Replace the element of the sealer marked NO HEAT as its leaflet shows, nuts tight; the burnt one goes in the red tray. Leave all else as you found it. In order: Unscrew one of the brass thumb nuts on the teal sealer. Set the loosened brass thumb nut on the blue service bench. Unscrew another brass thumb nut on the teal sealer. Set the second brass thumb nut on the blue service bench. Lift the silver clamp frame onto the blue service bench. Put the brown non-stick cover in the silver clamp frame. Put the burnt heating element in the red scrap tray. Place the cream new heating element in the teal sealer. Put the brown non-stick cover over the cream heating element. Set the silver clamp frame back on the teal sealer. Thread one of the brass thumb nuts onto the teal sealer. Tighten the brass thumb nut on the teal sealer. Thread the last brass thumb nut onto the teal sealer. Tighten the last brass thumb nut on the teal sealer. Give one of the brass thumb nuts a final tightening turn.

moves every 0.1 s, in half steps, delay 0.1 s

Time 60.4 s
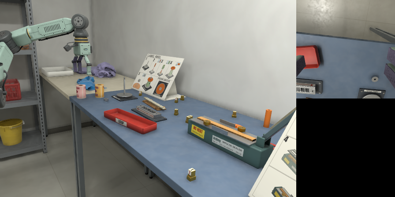C516 R419549532500600500436500577120e334515522

hold
B502498499
B508493498
B515486496
B523480495
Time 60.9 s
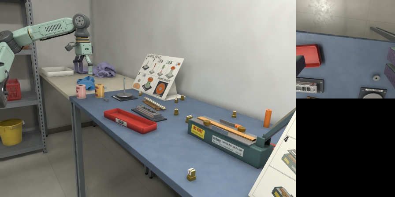C516 R424549532500600500436500577120e339515522

B530474493
B535469491
B539465490
B542462489
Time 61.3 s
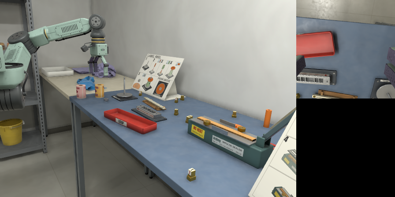C516 R448549528500600500438500579120e361515521

B544460489
B546459489
B544461489
B543462489
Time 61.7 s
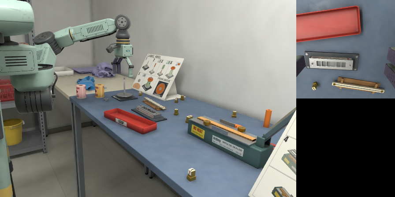C516 R478549522500600500441500581120e392514518

B540465490
B535469491
B529473492
B522480494
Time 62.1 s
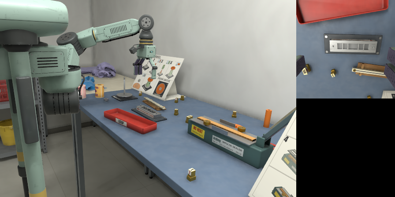C516 R502549517500600500443500582120e416514515

B516486496
B508493498
hold
hold
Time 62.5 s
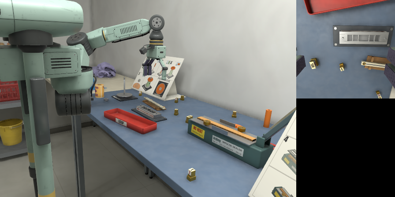C516 R509549515500600500444500583120e423514514

hold
hold
hold
hold
E502500
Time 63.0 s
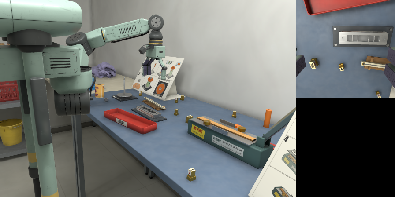C516 R509549515500600500444500583120e422515514

E518502
E547506
E581511
E608514
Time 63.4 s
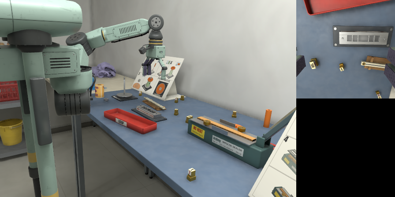C516 R509549515500600500444500583120e422515514

E620516
E615515
E591512
E556507
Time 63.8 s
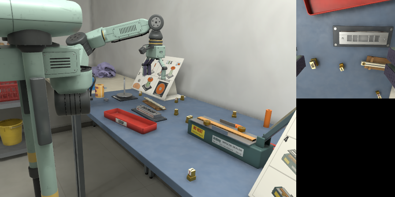C516 R509549515500600500444500583120e422515514

hold
hold
hold
hold
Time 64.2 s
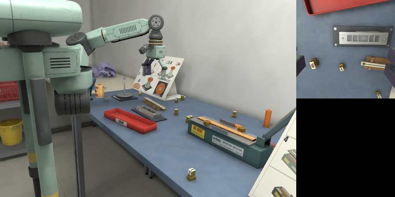C516 R509549515500600500444500583120e422515514

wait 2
R516502479500510500460
R532504457500520500460
R546508435500530500460
R556510419500538500460
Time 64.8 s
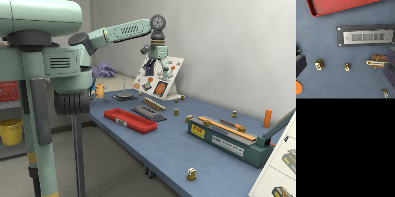C516 R513550509500600500453500588111e429515515

R563510412500540500460e573494501
R565510409500540500460e579492495
R564508410500542500460e583498493
R563508412498542499460e587508494
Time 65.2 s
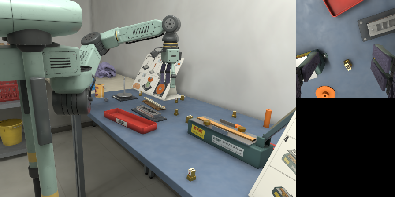C516 R529552487499600500486499599071e446514514

R563510412498540499500e599528497
R562510414500540500500e602530489
R561510418500540500500
R556508422498536499500
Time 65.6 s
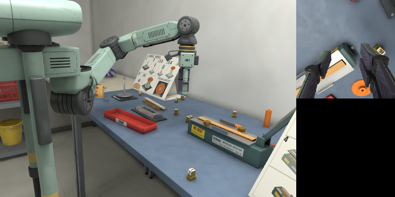C516 R541554471499600500513500599040e468518511

R544506438499528497500
R530504457499520497500
R515502476
hold
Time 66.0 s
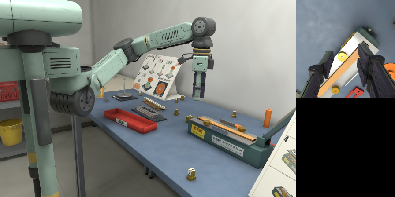C516 R550555458500600500532500595040e478519507

R500500500500500500500
hold
R502504501500500500496
R511518498
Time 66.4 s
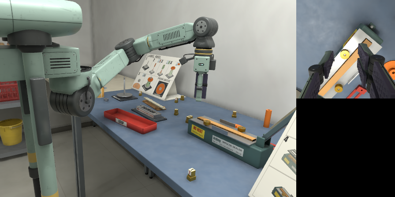C516 R550556458500600500532500595038e478519507

R521536492
R532550487
R534558484
R526550488
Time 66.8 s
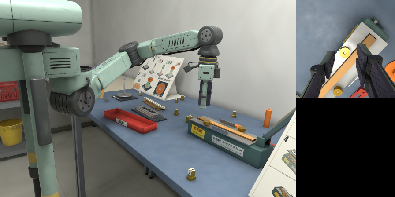C516 R557567455499600500532500595036e484524506

R517540492
R509534496
R503530499
R500530500
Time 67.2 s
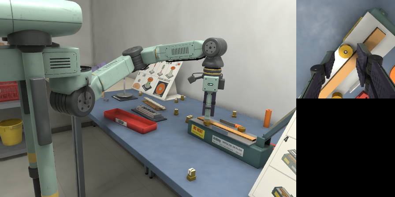C516 R558574455500600500532500595036e486528506

R498526499
R500516500
hold
hold
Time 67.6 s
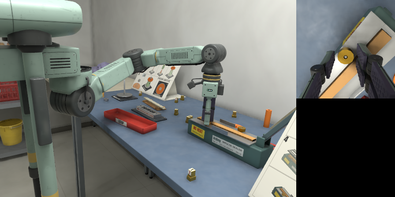C516 R558577455500600500532500595036e486530507

R500500500500500500480
hold
hold
hold
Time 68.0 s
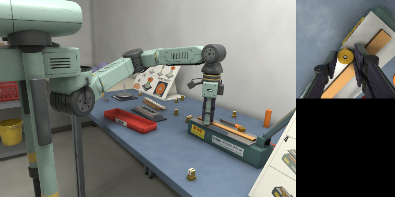C516 R558577454500600500532500595025e486530506

hold
hold
hold
hold
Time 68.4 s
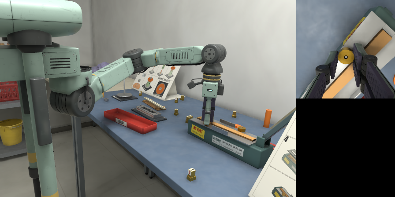C516 R558578454500600500532500595024e486530506

R499500502500452500500e492480497
R499500502500404500500
R499500502500390500500
R499500502500384500500
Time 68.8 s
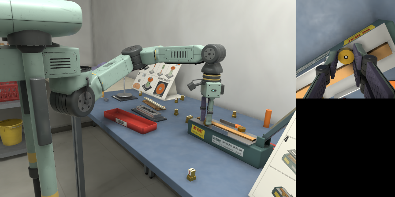C516 R558577454500600500478500597024e484525506

R499500502500384500500e498494499
R499500502500386500500
R499500502500384500500e501506503
R499500502500386500500
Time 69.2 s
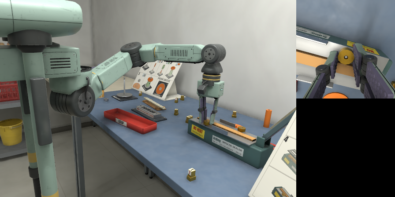C516 R558577454500600500407500536024e484523505

R499500502500384500500e500498500
R499500502500384500500e502504501
R499500502500384500500
R498500499500386500500e503504499
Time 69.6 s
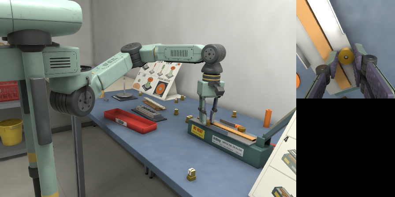C516 R558577455500600500407500463024e484522505

R498500499500386500500
R498500499500386500500e501508503
R500500500500384500500
R500500500498384499500e498496499
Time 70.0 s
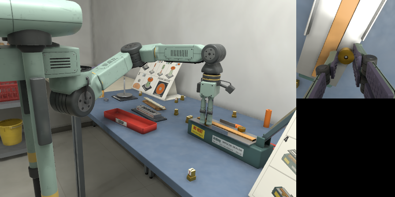C516 R558577455500600501469501405024e484523505

R500500500498386499500e501508503
R500500500500388500500
R500500500498386499500e501506503
R500500500498386499500e501506503
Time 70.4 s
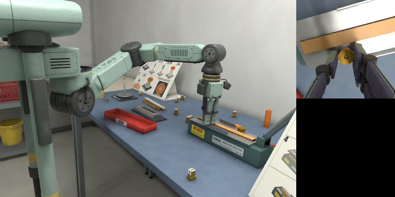C516 R558577455500600500550500414024e484523505

R500500500500384500500e503508502
R500500500500386500500e502502501
R500500500500386500500e497492498
R500500500500388500500e500502500
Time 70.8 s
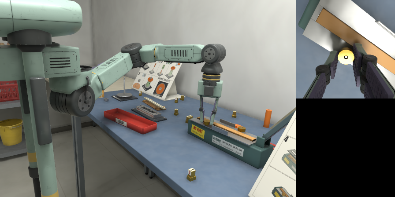C516 R558577455500600500598500483024e484523505

R502500501500386500500
R502500501500392500500
R502500501500432500500e495484497
R502500501500476500500
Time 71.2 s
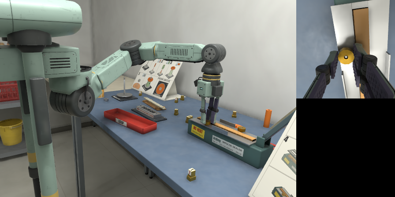C516 R558577454500600500586500551024e483520504

hold
hold
R502500501500502500510
R502500501500502500509
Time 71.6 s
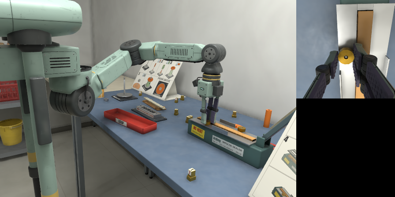C516 R558577454500600500585500553026e483520504

hold
hold
R500500500500508500500
R500500500500548500500
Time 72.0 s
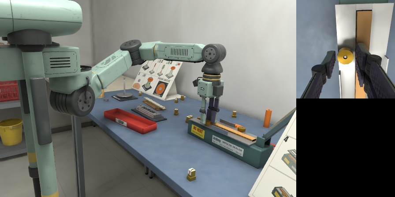C516 R558577455500600500586500551034e483521505

R500500500500590500500
R500500500500610500500
R500500500500614500500
R498500499500614500500e509538508
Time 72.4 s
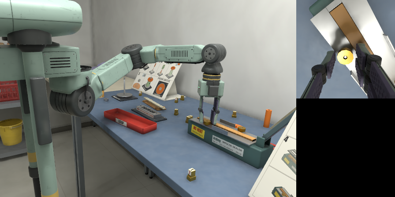C516 R558577455500600500597500477034e485526506

R500500500500614500500
R500500500500616500500
R500500500500616500500
R500500500500616500500e503504499
